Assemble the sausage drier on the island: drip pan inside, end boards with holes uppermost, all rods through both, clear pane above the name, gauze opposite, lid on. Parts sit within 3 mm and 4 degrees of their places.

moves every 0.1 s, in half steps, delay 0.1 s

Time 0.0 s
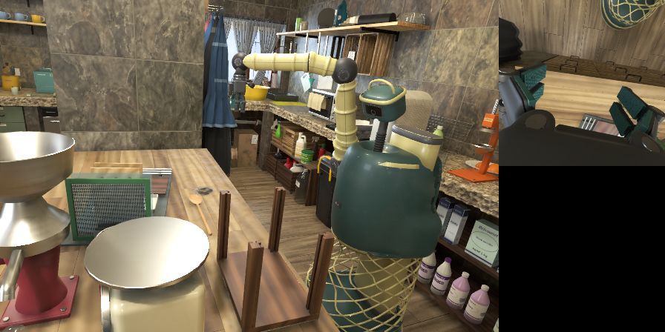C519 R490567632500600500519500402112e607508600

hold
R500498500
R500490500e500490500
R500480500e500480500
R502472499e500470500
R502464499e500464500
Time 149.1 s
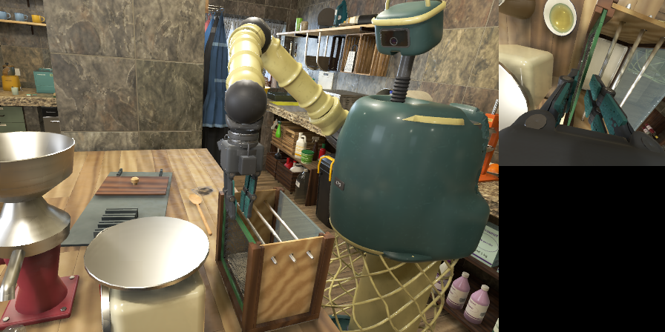C519 R499579399501600499595499532022e502485514

R449488564502524499500e495490558
R440496579500528500500e494490569
R435500586500530500500e495492573
R433500585501530502500e498494574
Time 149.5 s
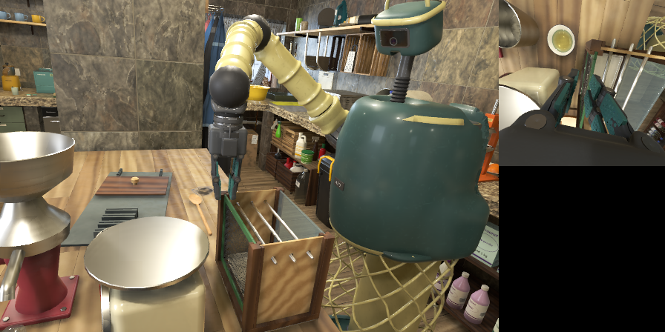C519 R489576411501600499599499516022e502483527

R431500584501530502500e500496570
R433500585502532499500e501496568
R434498587502532499500e503496564
R434498584501530502500e505498563
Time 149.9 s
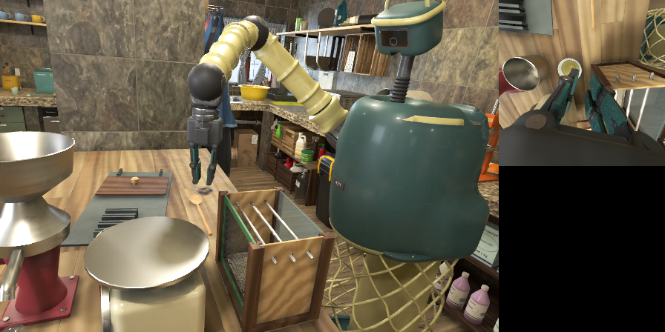C519 R474576431501600499600499492022e501482543

R434500584501530502500e505500560
R434500584501532502500e505502557
R433498585500532500500e506504555
R433498585502530499500e506504552
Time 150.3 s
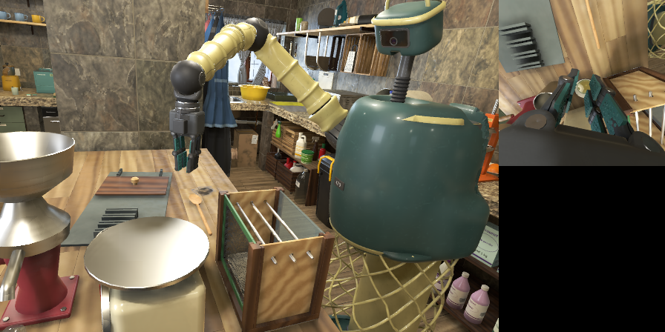C519 R459576450500600499595499468022e503482558

R433500585503530500500e505506547
R434500584501532502500e506506546
R433498582501532502500e507508543
R434498584501530502500e504508540
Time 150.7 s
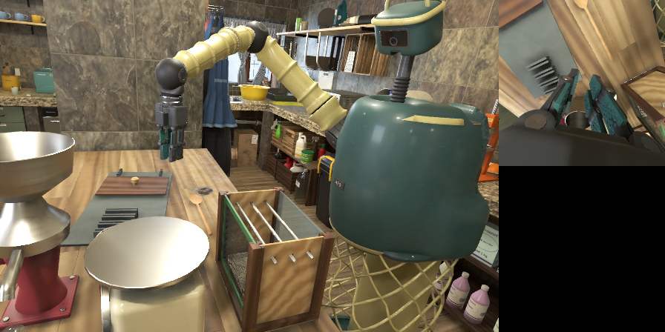C519 R444576469501600499584499446022e504484569

R433500585501530502500e505510537
R434500584501530502500e504510533
R434500584503532500500e501512530
R434498584502532499500
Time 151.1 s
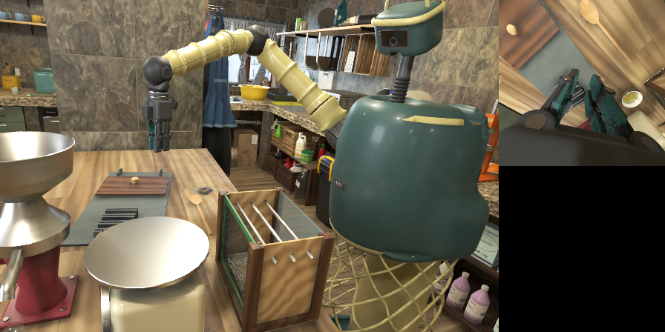C519 R430576488500600499570499428022e505486578

R431500584500530500500
R431500584501530502500e498514522
R434502584501532502500e495518519
R434508584501530502500e493520516
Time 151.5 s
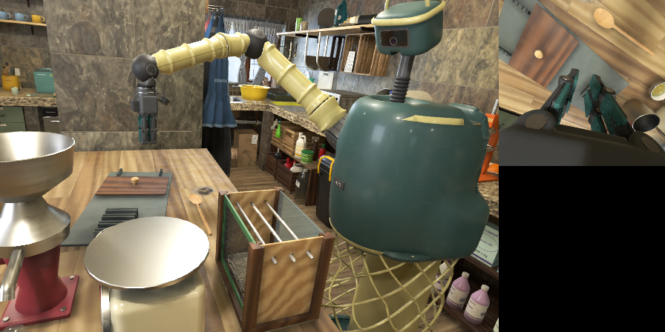C519 R415576507501600499550499414022e504490584

R436520580501530502500e486524511
R439536577501528502500e482528509
R446556570501526502500e478536508
R454574558501522502500e475540504
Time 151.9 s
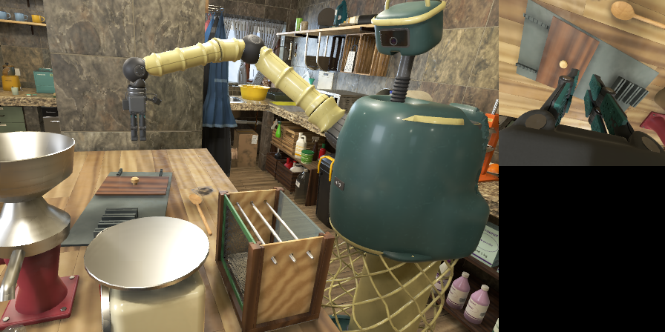C519 R401580526500600499529499404022e501495587

R464588542501516502500e473542501
R477594526501510502500e474540500
R489586512e479536499
R497566503501502502500e484528500
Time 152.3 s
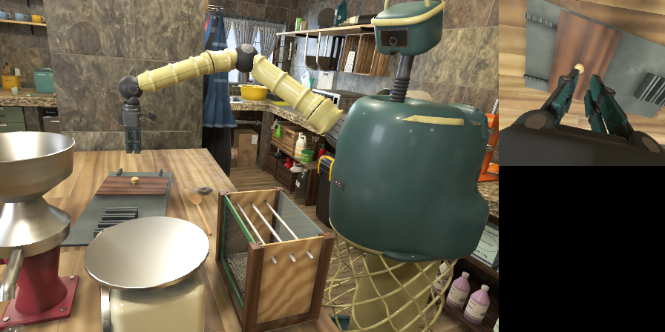C519 R392599537500600500516500401022e496505588

R500542500
R502516499
hold
hold
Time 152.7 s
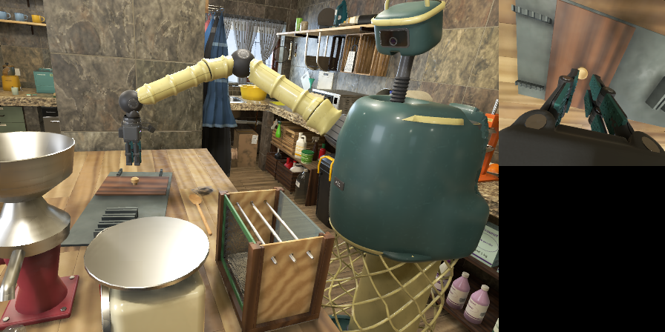C519 R392609537500600500515500401022e493509588

hold
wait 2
R502500496
hold
hold
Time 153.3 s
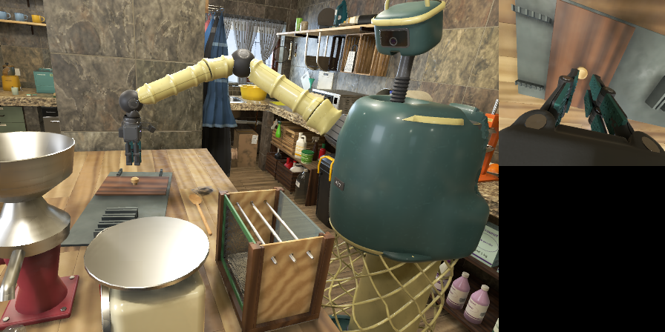C519 R392609537500600500515500401022e493509588

hold
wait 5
R498532501500500500530
R498566501
R498582501499500498500
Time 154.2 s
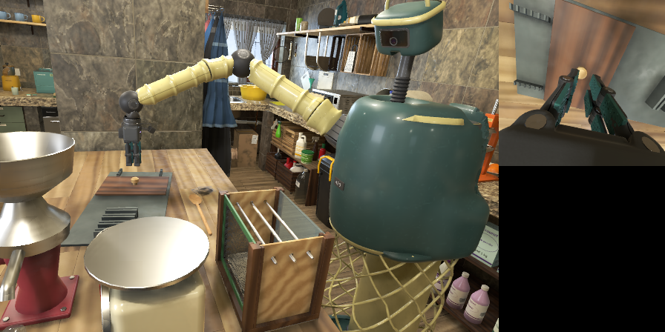C519 R392611537500600500515500401024e493510587

R497578500e482540499
R500560500
R502542499
R502522499
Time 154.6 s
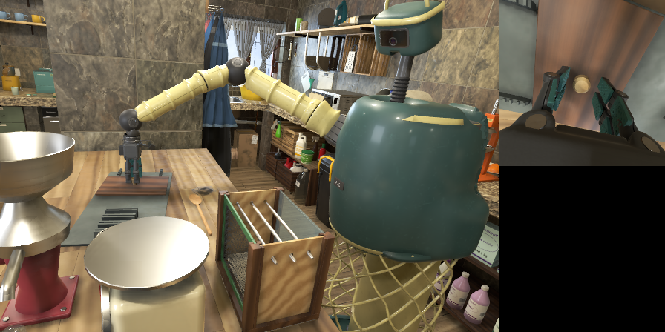C519 R391628537501600500515500401052e488518586

hold
hold
hold
hold
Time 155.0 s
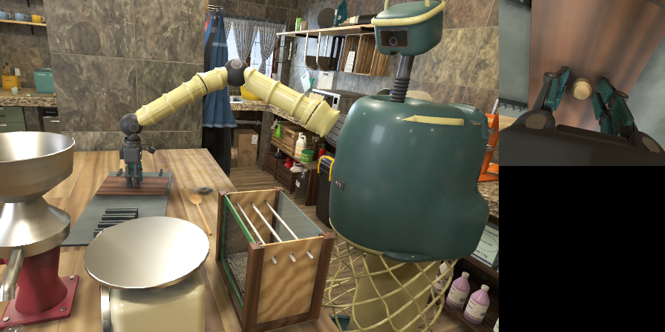C519 R391631537500600500515500401052e488519586

R500498497500500500460
R502498499500500500460
R502498499500500500460
R500498500500500500462
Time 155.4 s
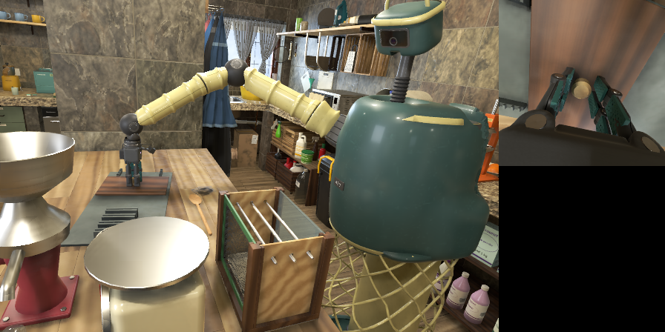C519 R392631537500600500515500401028e488519586

hold
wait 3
R502462499
R502422499e519466511
R503392497e524456511
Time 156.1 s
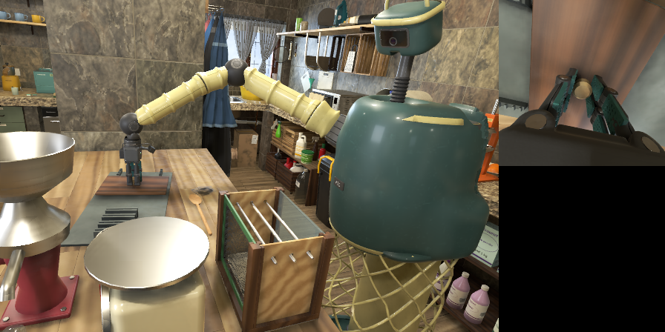C519 R391629538501600500515500401028e489517586

R505384496e526454507
R503384495500498500500e527454504
R507388492e527454501
R513390487500496500500e526454500
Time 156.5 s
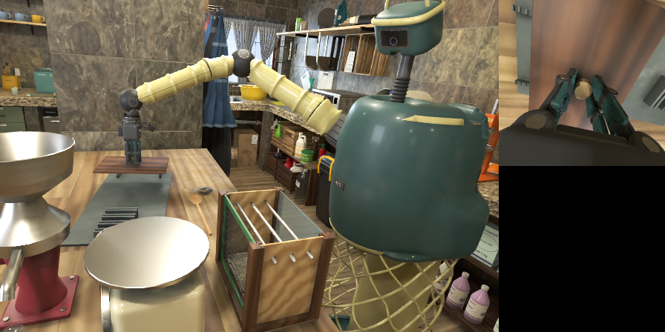C519 R392605537500600499516499401028e494508588

R521388478500492500500e527454499
R530394468500488500500e529454497
R540402457500484500500e529454495
R550412447500482500500e529456495
